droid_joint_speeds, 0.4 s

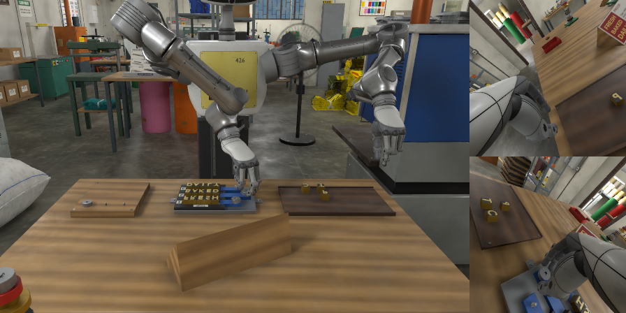R joints 108 36 -115 111 -132 43 -81, 559 -10 43, 2 0 -100, 91 41 2, 30, tips 15 27 134, 26 74 135, 7 74 135, -11 44 71. L joints 81 91 -97 126 51 -43 68, 604 372 132, 0 -1 -100, -100 9 0, 14, tips 15 -29 134, 16 -73 136, 7 -47 80, -11 -43 71. Torso joints 655. Base. Camera 1478 -184 478, -93 14 -34, 15 99 0

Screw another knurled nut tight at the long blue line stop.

[0.04, 0.04, -0.09, -0.04, 0.00, -0.34, -0.29, 0.71, 0.000, 0.000, 0.000, 0.000, 0.000, 0.000, 0.000, 0.000, 0.000, 0.000, 0.000, 0.000, 0.00, 0.00, 0.00, 0.00, 0.00, 0.00, 0.00, 0.86, 0.000, 0.000, 0.000, 0.000, 0.000, 0.000, 0.000, 0.000, 0.000, 0.000, 0.000, 0.000, -0.001, 0.000, 0.000, 0.000]
